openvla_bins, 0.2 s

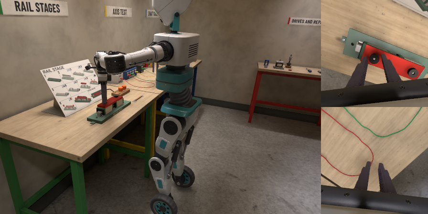R -48 -324 1994, -4 92 38, 97 -4 22, 22. L -335 -42 1334, -4 92 39, -15 -39 91, 40. Base. Camera 588, 5 -92 -38

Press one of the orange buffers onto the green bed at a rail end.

128 128 128 128 128 128 45 130 110 140 127 121 126 103 128 128 128
